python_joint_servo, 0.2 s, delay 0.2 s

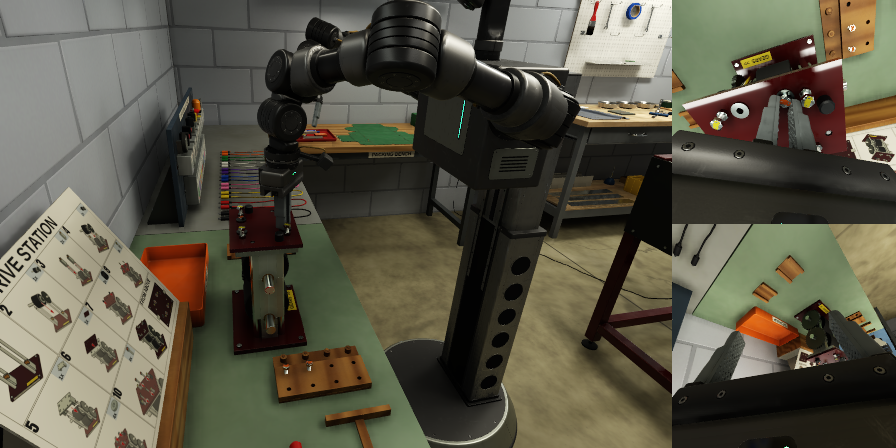R joints 119 70 -99 125 -70 19 95, 455 -333 1122, 25 40 -88, -85 53 0, 100. L joints 111 19 -116 90 -71 20 130, 569 178 1026, 0 0 -100, 50 86 0, 12. Torso joints 765. Camera 667 950 1394, -24 -87 -43, -97 24 4
right.servo_j([2.080, 1.225, -1.727, 2.186, -1.224, 0.326, 1.652])
right.gripper.move(0.100)
left.servo_j([1.939, 0.330, -2.031, 1.573, -1.233, 0.346, 2.266])
left.gripper.move(0.012)
torso.move(0.765)

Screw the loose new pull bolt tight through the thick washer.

right.servo_j([2.080, 1.226, -1.727, 2.188, -1.224, 0.325, 1.652])
left.servo_j([1.968, 0.319, -2.082, 1.593, -1.182, 0.367, 1.976])
left.gripper.move(0.008)
